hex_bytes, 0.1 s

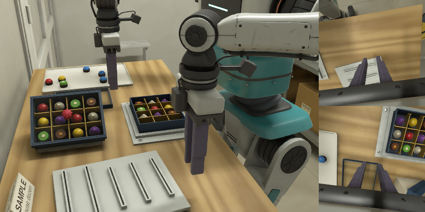R -147 399 966, 1 100 0, 23 0 -97, 37. L 68 388 532, 0 100 0, 22 0 -97, 28. Base. Camera 475, 0 45 90, 100 0 0

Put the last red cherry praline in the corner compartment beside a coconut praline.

7327327FE800800800B63800800800800800800C83800800800
